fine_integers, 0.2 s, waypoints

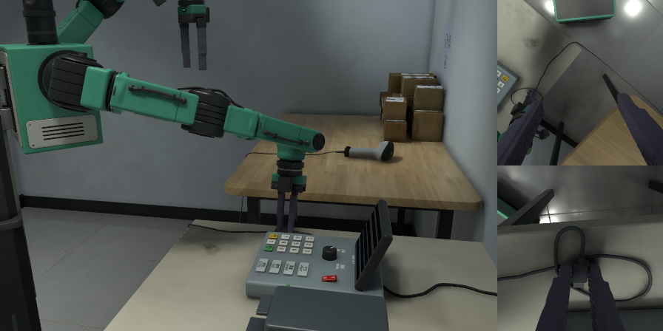R 520 -257 16, -18 -12 -98, 57 -82 -1, 17. L 386 -54 422, 0 0 -100, 0 100 0, 80. Camera -109 -1101 513, 50 81 -30, 85 -53 -2
52000,-25698,1617,29262,9152,-3186,1689,38631,-5354,42213,21,-31406,-16,8000

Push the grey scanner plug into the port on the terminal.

52037,-25773,1499,29208,9151,-3172,0,38696,-5378,42194,12,-31409,-7,8000
